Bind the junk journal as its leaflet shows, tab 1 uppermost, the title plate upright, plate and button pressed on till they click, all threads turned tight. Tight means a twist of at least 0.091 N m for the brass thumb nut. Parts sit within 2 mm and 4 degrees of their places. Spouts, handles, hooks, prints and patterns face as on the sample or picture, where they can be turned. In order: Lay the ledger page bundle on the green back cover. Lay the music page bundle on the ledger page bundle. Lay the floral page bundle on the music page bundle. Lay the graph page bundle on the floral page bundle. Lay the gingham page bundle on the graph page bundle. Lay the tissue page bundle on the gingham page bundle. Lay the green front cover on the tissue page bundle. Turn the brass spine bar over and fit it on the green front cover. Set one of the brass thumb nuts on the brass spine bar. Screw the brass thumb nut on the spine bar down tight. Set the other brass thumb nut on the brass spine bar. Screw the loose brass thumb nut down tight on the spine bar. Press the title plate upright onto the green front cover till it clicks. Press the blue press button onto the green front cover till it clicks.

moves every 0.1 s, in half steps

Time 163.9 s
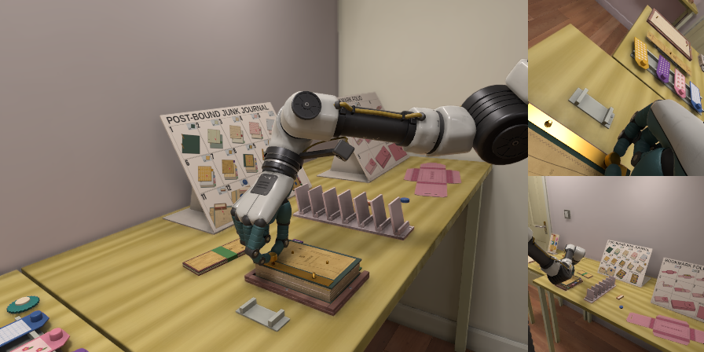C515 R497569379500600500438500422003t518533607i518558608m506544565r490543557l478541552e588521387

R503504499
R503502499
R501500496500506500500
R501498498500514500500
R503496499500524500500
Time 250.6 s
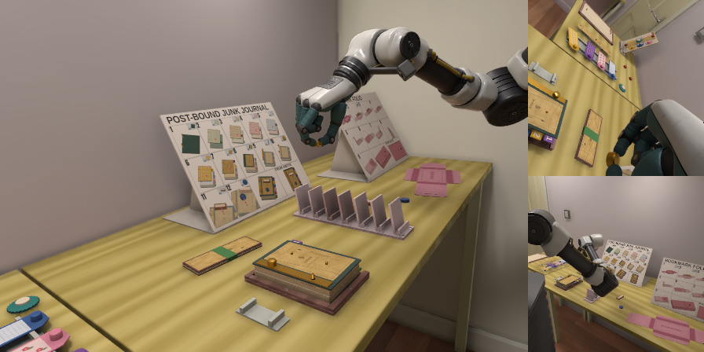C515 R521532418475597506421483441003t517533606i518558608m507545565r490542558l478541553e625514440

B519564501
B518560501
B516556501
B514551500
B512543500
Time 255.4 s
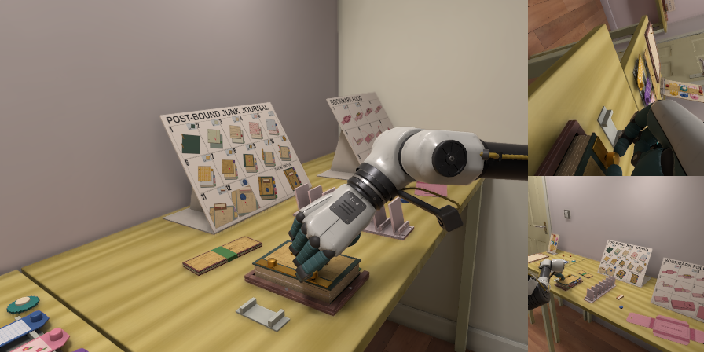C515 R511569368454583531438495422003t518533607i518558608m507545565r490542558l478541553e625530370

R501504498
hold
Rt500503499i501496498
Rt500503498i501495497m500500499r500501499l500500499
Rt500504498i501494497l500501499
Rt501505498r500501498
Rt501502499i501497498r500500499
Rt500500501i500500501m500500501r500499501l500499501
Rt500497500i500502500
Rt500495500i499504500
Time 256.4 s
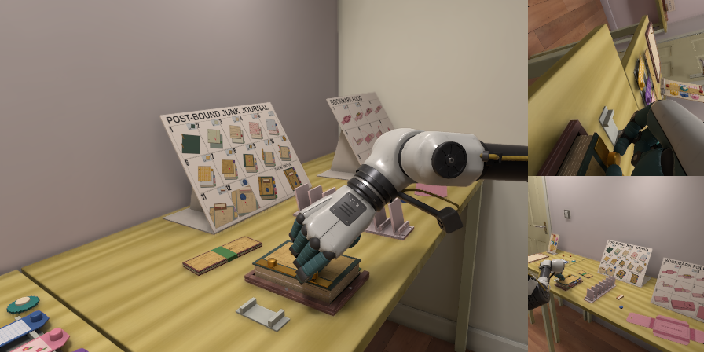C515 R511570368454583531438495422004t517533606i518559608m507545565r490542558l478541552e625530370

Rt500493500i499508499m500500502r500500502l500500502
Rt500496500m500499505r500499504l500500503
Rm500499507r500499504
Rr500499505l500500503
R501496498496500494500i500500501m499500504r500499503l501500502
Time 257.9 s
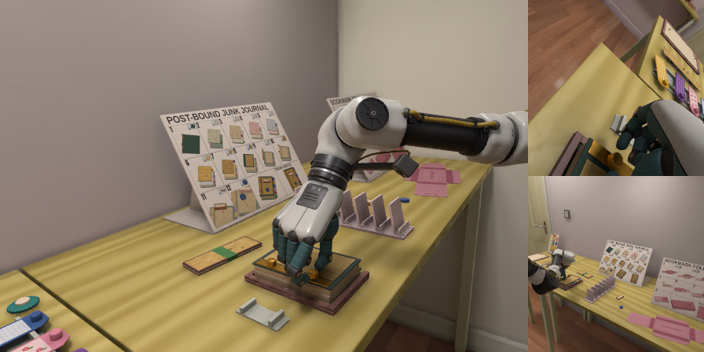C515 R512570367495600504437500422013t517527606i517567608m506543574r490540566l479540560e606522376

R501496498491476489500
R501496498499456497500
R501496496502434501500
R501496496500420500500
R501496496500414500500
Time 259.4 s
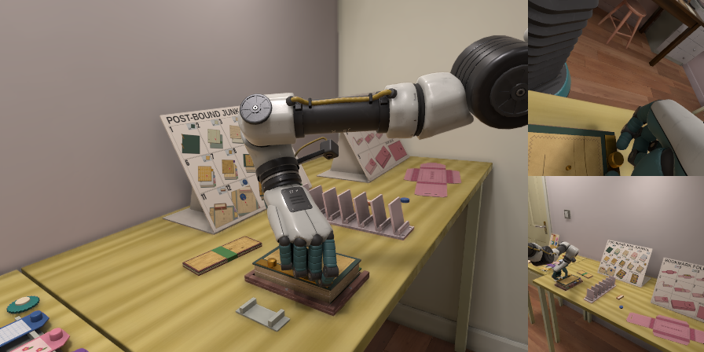C515 R512571366500600500537500407013t517527606i517567608m506543574r490540566l479540560e572503362

R503496497500502500500
Ri500495500
R504496499500504500500t500502500i501494499
R503496499500504500500
R503498499500506500500t501502500i501495500
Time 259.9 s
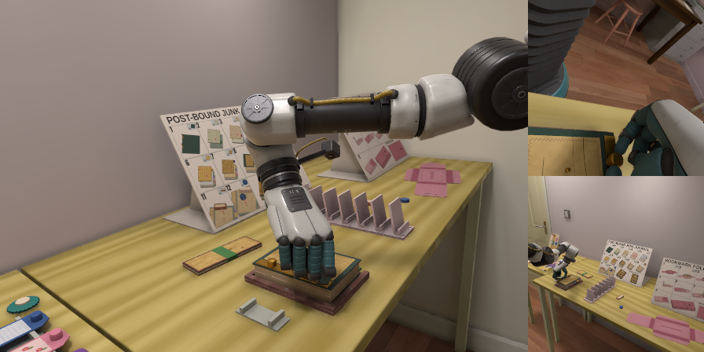C515 R512571366500600500535500406004t517532606i518560608m506543574r490540566l479540560e572504363

R503498499502506501500t500499500i500499500
R504498501502508501500t500501499i500497498m500500499r500500499l500500499
R504498501500518500500t500504497i501494496m500500497r500500497l500500497
R502498501500534500500t501507497i502493496l501500497
R502498501500560500500m500500497r500500497
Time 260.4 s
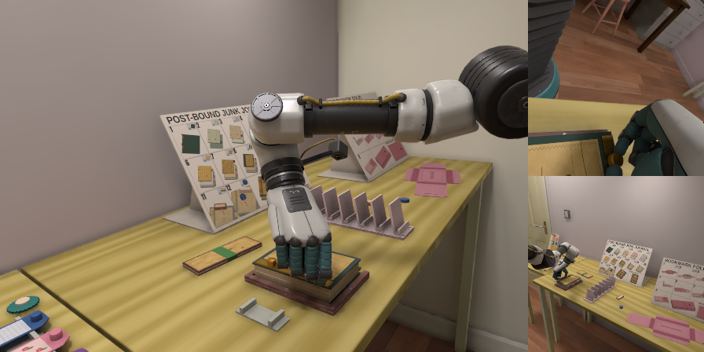C515 R512571366500600501525500403003t517533605i518558607m506543572r490540564l478540558e577508365

R503496499499584502500t501506498i501492497m500500497r500500497l501501498
R503496499499600502500m500500497l500500498
R503496499499608502500m500500497r500500497l500500498
R503498499500610500500m500500497r500500497l500500498
R503498497499608502500
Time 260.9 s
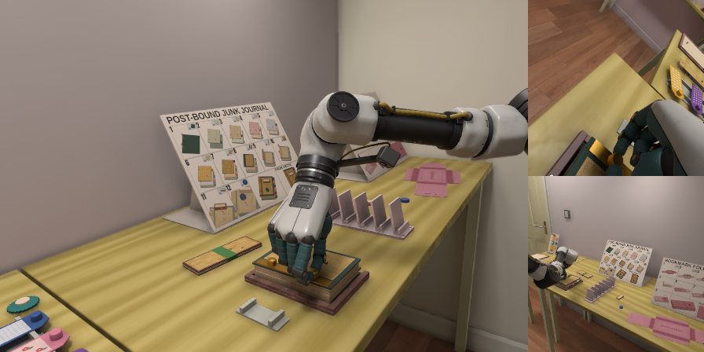C515 R512571367501600501441501419002t517533606i518558608m506543567r490540560l479540554e602521376

R503498497499608502500t501507497m500500497r500501497l500501498
R503498497499610502500
R501498498502610501500
R501498498502608501500m500501498r499501499l500501499
R501498498502608501500
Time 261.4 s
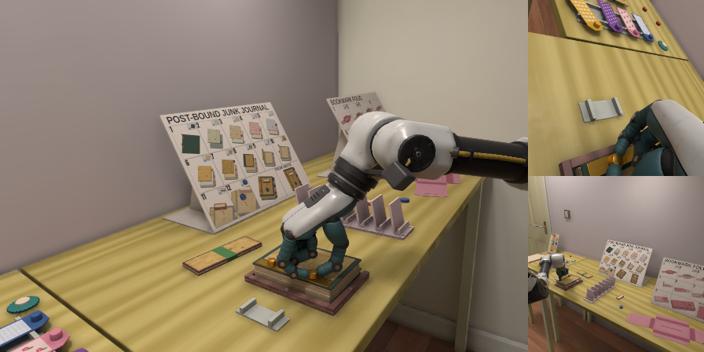C515 R513571367501600500400501500002t517533606i518558608m506544564r490541557l478541552e616530363

R501498498502610501500
R501498498502614501500m500501500r500502499
R501498496503616499500
R501498496503614499500
R501498496503612499500
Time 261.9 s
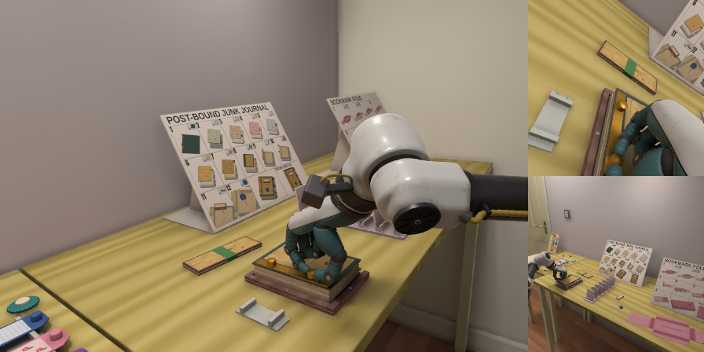C515 R513571367500600499436500577003t517533606i518558608m506545563r490543556l478542551e607531342

R499498496501614498500
R499498496501616498500
R499498496501614498500
R499498496501612498500
R499498496501608498500
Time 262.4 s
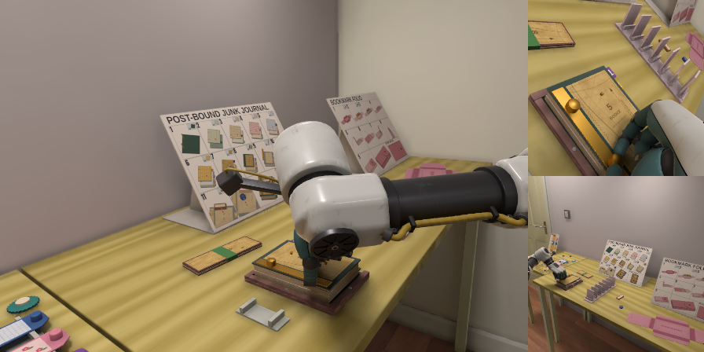C515 R513571367499600500538501592003t517534606i518557608m506545563r490543556l478542551e584519335

R499496497501602498500
R501496498501592498500
R501496496499560497500
hold
R503496499498506499500
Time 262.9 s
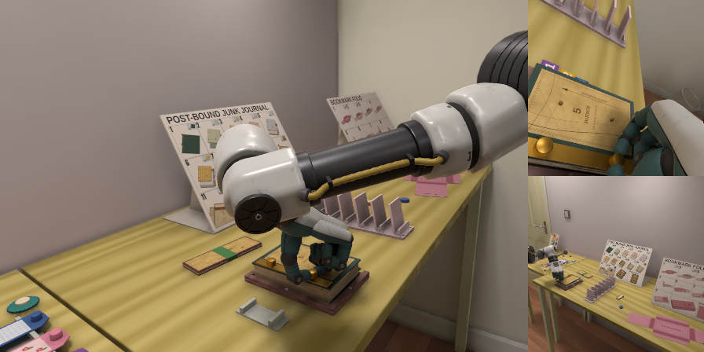C515 R513571366500600501585500552002t516534606i518558608m506545563r490543556l478542551e567503338

hold
hold
Rt502503498i501496498
R501496498500498500500t500501500i500499500
R501496498500496500500t500498500i500502500
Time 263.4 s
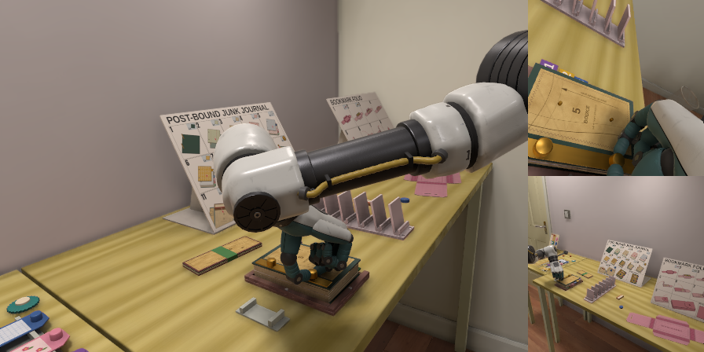C515 R513571366500600500585500552003t516534606i518558608m506545563r490543556l478542551e567503338

R503496499500494500500t500495501i500503500
R503496499500488500500t500492501i499508499m500499502r500499502l500499501
R503496499500480500500t501493501i499508500m500499506r500498504l501498503
R503496497501464498500t501498500i499505500m500498507r500496505l501497504
R503494499500448500500i500501500m500499507r500499506l501499505
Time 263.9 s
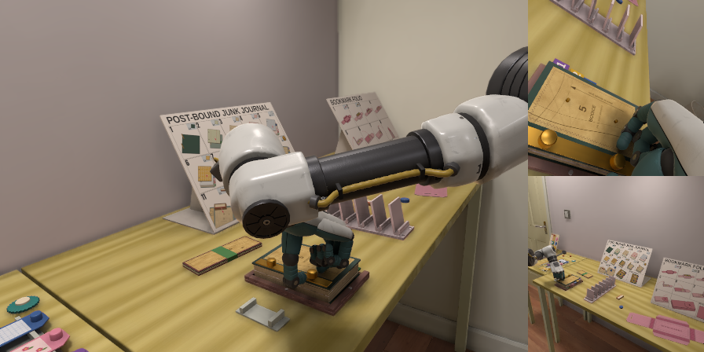C515 R513571367500600500576500565015t517526607i517567608m506544568r490541559l479540554e571508337

R503496499500424500500m500500505r500500504
R503496499500402500500m500500504r500501503l500500503
R503498499500392500500r500500502
R504496501502390501500m500500501r500500502l500500502
R502496501502392501500
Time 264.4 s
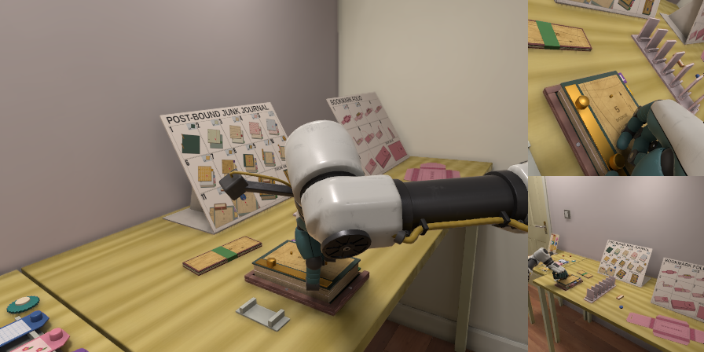C515 R513571367500600499514500599013t517527607i518567608m506543574r490541564l478539558e592525336

R500496500500392500500
R500496500500390500500r500499501
R500496500500390500500
R501496498499390502500
R499496497499390502500
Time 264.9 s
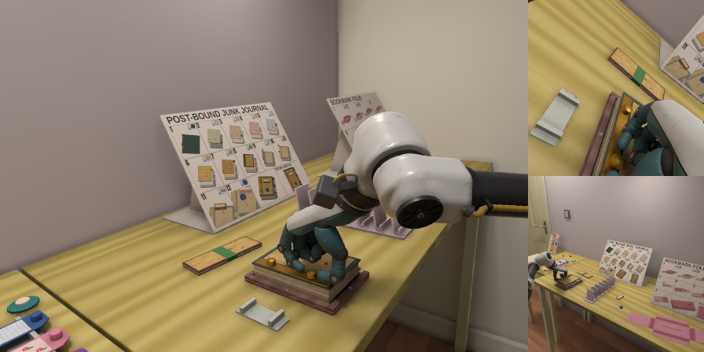C515 R513570367501600500421500562013t517527607i518567608m506543574r490540566l478539560e611532346

R499498497500390500500
R499498497498390499500
R499496497498390499500
R499496497498390499500
R499496497498392499500
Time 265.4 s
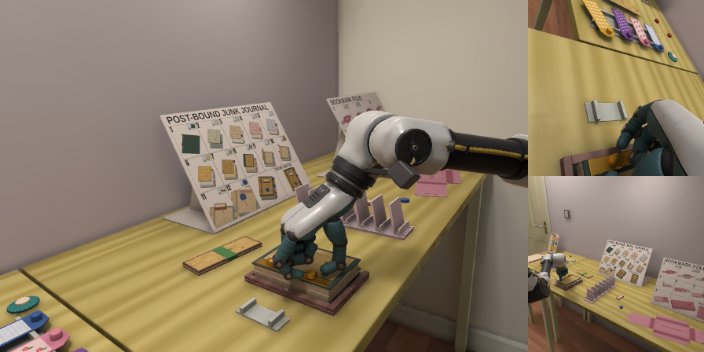C515 R512571367500600502404501471013t517527607i518567608m506543574r490540566l478539560e614528369

R499496497496392499500
R499494497496394499500
R499494497496392499500
R501494496498390499500
R501494496499390497500
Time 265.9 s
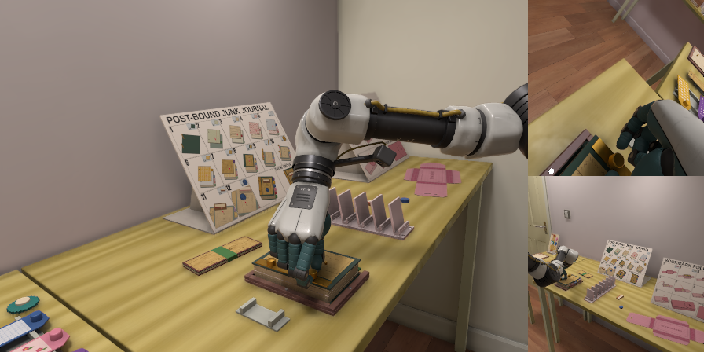C515 R512571367500600501458501409013t517527607i518567608m506543574r490540566l478539560e595518374

R501494496499398497500
R502492494499410497500
R504492495499426497500
R506492496501456498500
hold
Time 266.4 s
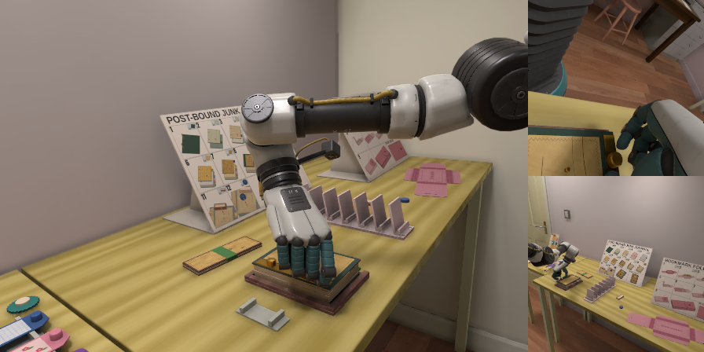C515 R512571366500600500534500406013t517527607i518567608m506543574r490540566l478539560e572504362

hold
hold
hold
hold
hold
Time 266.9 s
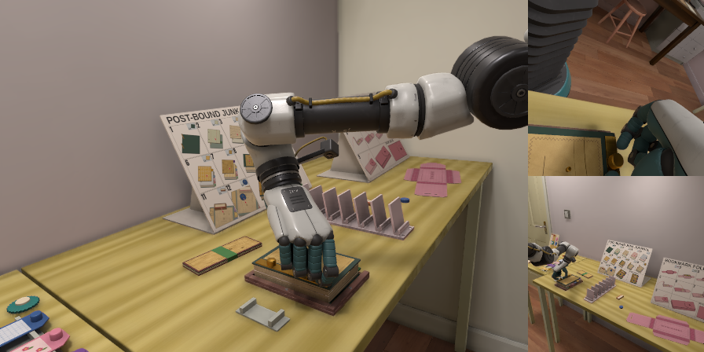C515 R512570366500600501537500407013t517527607i518567608m506543574r490540566l478539560e572504362

R504494495
hold
R505496498
hold
hold
R502496501t500502499i500498500
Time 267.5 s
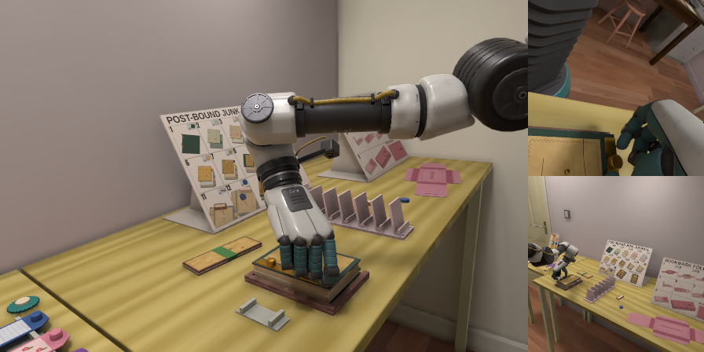C515 R512570366500600501537500407013t517527607i518567608m506543574r490540566l478539560e572504362

R502496501500502500500t500505499i500495500
R502496501500504500500t500505500
R503496499500506500500i500495500
R503494499500514500500i500495500
R503496499500528500500t500501500i500495500
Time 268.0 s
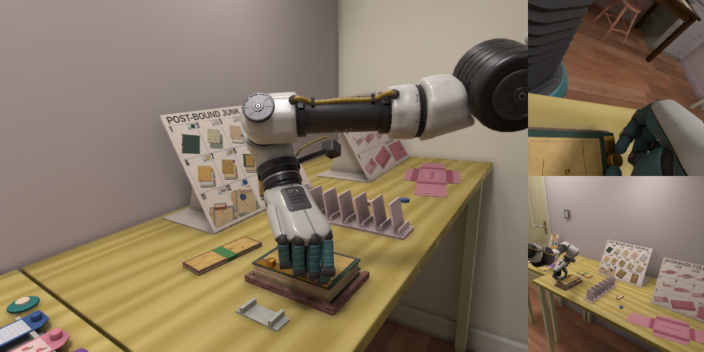C515 R512570366500600500533500406005t517532607i518561608m506543574r490540566l478539560e573505363

R502498501499554502500t501502500i501495500
R502498501499580502500t500499499i500498499
R504496501500596500500t501502498i501496498m500500498r500501498l500500499
R504496501500604500500t500505497i501494496m500500497r500500497l501500497
R502496501499608502500t501507497i501493496m500500497r500500497
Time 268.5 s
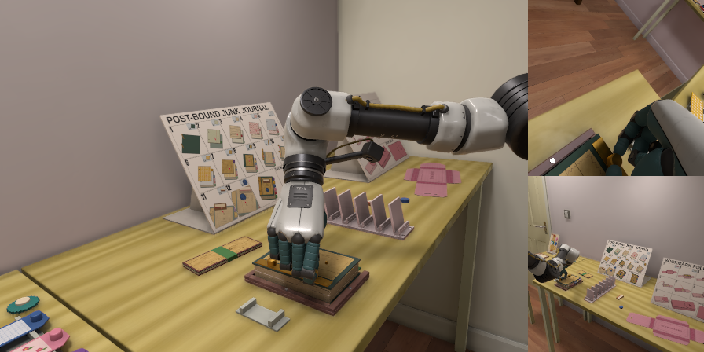C515 R512570367501600501466501406003t518533606i518559608m506543572r490540564l479539558e594517374

R503496499499608502500t501507497i502492496m500500497r500500497l501501497
R503496499499606502500m500500497r500500497
R501496498499606502500m500500497r500500497l500500498
R501498498501606503500m500500497r500500497l500500498
R501498498502608501500m500500497l500500498
